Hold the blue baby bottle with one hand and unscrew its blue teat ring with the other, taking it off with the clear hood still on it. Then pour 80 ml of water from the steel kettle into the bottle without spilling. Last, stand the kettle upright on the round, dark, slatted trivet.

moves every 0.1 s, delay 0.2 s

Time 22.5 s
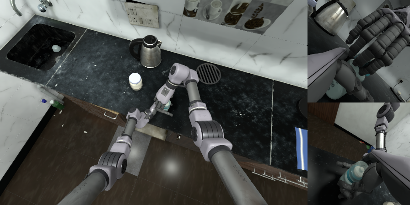C569 R514686320499600501439500421042t513520624i523578626m505574625r487570622l467571610e547624268 L524696323600505502502506400049t517519620i520456620m505455608r489458610l466425610e459644239

Rt506528492i498481496m500492498
Rt502512498i499492499m500497499
Rt500499500i500501500m500501500
Rr500501500l500501500
Ri500501500m500501500r500502500
Rt501500500i500501500m500501500l500502500
Rt501499500i500502500m500502500r500503500l499503500
Rt501495500i501505500m500506500r499507500l498507500
Rt502492500i501506500m500509500r499511500l498508500
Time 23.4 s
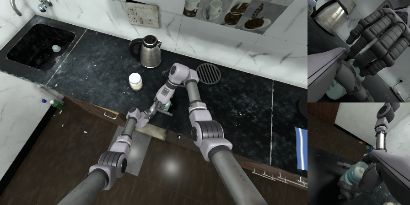C569 R514686320499600500439500421047t513516624i523580626m505576625r487571622l467572610e547624268 L524696323600505502501506400049t517519620i520456620m505455608r489458610l466425610e459644239

Rt501494500i500504500m500506500l498507500
Rt501498500i500501500m500502500l499506500
Ri500498500m500499500
R500500500500501500500
R501501500500516500500i500498500
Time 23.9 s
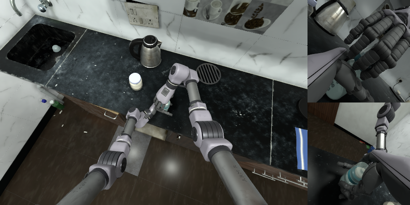C569 R514686320500600501439500421060t515510624i524585626m505584625r486583622l464583610e547624268 L524696323600505501501506400049t517519620i520455620m505455608r489458610l466425610e458644240

R502501501500534500500
R503501500500543500500
R502501501500545500500
R502501501500545500500
R502500500500546500500
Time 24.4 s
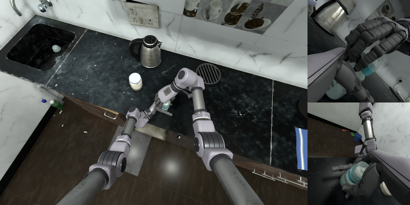C569 R515686321500600501408501461058t515510624i524583626m505583625r486583622l464584610e551633259 L523696323600505501501506400049t517519620i520455620m505455608r490459610l466425610e458644240

R503500499500545500500
R503501499500545500500
R502501499501545500500
R501500499501543500500i500499500
R501500499500529501500
